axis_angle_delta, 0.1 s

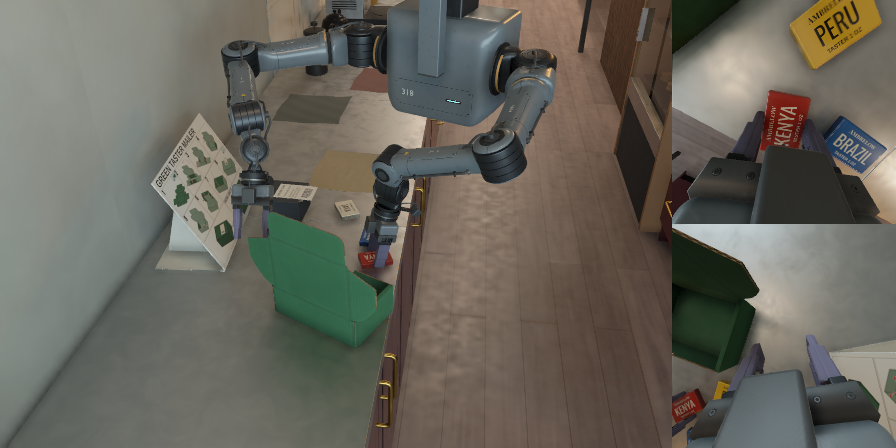R 598 -228 145, 45 22 -86, 43 -90 0, 61. L 370 -8 17, 15 -14 -98, -70 -71 -1, 54. Base. Camera 1597 727 1063, -68 -48 -55, -55 83 -4

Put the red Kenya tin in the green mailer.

right position: 0.0 0.0 0.0
left position: 0.0 0.0 1.2; gripper: 4.7
base: 0.0 0.0 0.0
